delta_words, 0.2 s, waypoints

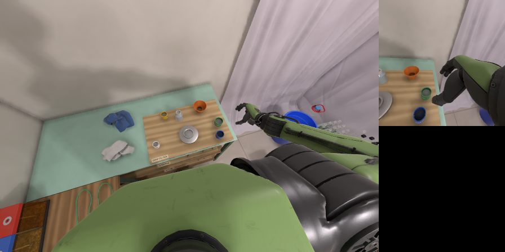R 264 592 349, -35 92 19, 19 -13 97, 67, tips 15 6 124, 23 88 125, 6 88 125, -10 40 66. Base. Camera 859, 0 90 44, 100 0 0

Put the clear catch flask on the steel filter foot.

R left 1 down 6 away 31 tipaway 4 cw 12 tipleft 12 close 1t500500500i500500500m500500500r500499501
